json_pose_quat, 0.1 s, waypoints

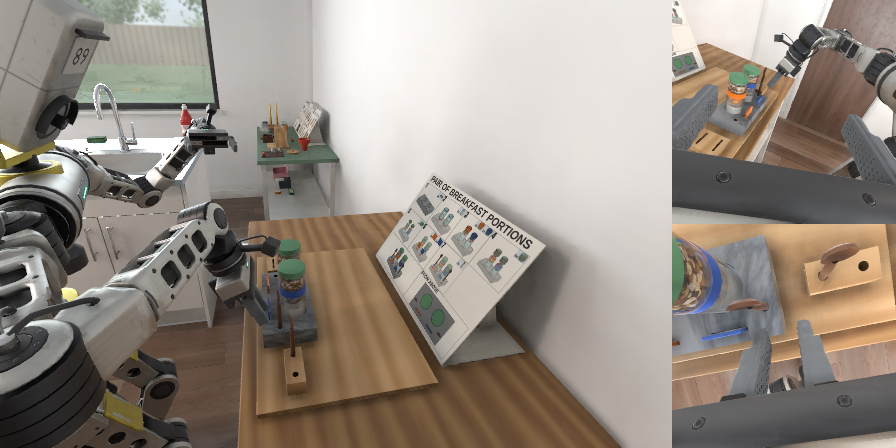R 362 -313 111, 35 -11 -93, -32 -95 0, 24. L 409 184 312, -8 -99 -7, -99 7 8, 110. Base. Camera 226 -802 544, 47 77 -44, 86 -51 2
{"right": {"position": [0.362, -0.313, 0.111], "rotation": [0.029, 0.970, -0.158, 0.183], "gripper": 0.024}, "left": {"position": [0.409, 0.184, 0.312], "rotation": [0.519, 0.516, -0.517, 0.443], "gripper": 0.110}, "base": [0.000, 0.000, 0.000]}

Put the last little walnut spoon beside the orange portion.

{"right": {"position": [0.359, -0.349, 0.111], "rotation": [0.030, 0.970, -0.159, 0.184]}, "left": {"position": [0.409, 0.183, 0.312]}}
